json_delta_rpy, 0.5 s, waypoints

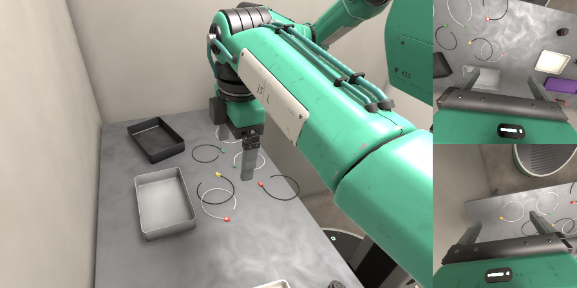R 321 -430 978, 0 0 -100, 0 100 0, 110. L 497 -66 1037, 0 0 -100, 0 100 0, 110. Camera 648 286 1350, -25 -75 -61, -95 30 1

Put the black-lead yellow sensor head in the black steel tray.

{"right": {"position": {"x": 21.5, "y": 29.2, "z": -7.9}, "rotation": {"roll": 0.5, "pitch": -0.5, "yaw": -5.1}, "grip": 0.44}, "left": {"position": {"x": -1.6, "y": 15.1, "z": -0.1}}}
